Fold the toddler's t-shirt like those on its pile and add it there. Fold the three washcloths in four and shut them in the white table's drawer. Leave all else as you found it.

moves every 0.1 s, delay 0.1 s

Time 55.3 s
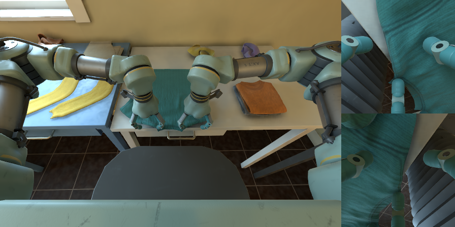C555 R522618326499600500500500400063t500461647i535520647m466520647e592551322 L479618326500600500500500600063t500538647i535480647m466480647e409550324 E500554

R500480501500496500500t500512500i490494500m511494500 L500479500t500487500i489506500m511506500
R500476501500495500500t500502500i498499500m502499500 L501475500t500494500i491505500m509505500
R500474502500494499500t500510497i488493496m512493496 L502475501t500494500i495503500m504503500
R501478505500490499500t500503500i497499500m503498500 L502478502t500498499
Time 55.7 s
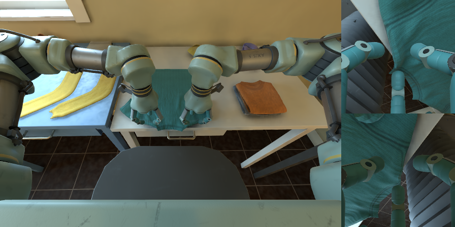C555 R522611327499600500505500400041t500472647i525514646m475514647e592547322 L479611327500600500500500600035t500525647i522487647m478487647e409546323 E500554

R502482509500485500500t500504501i497499501m503498501 L503482503t500492498i492504497m508504497
R504486515500482500500t500502499i497498499m504498499 L505486503t500499500i499501500m502501500
R507488522500480500500t500517493i479488489m521488489 L507488504500499500500t500495498i494504497m507504497
R510490528500480500500t500499500i499499500m500500501 L509490506t500503501i502499501m498499501
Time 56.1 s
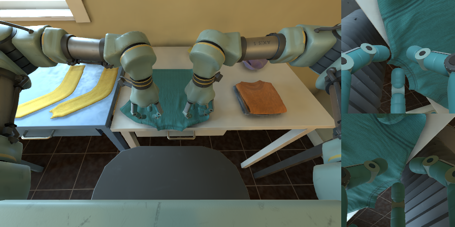C555 R523605331500600500522500402028t500478646i519511645m482511645e592541322 L480605328500600500500500600026t500521646i518490646m482489646e410542323 E500554

R513491535501480500500t500496502m495503503 L510491507
R516491540501480500500 L512492508
R518491545501479500500 L513492508
R519492548500479500500t500499501 L514492509
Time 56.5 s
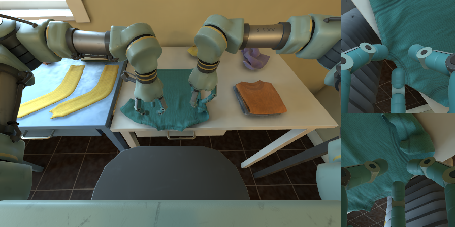C555 R527602343500600500544500410028t500478646i519511646m481511646e593537320 L484603331500600499499501600029t500523647i519489646m481489646e413540324 E500554

R520493551500479500500i501501501 L515492509501499500500
R520493552500479500500 L515493510
R521494553501479500500 L515493510
R521493553501479500500 L515493510
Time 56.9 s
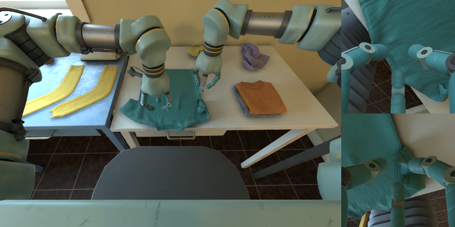C555 R534600361500600499565499424030t500477647i520512647m480511647e592534320 L489600334500600500499500600029t500523647i519489646m480489646e419538326 E500554

R520493552501479500500 L515493509
R518492547501480500500 L514494508
R515493540501482500500 L511494507500499500500
R511494530501486500500 L508495505
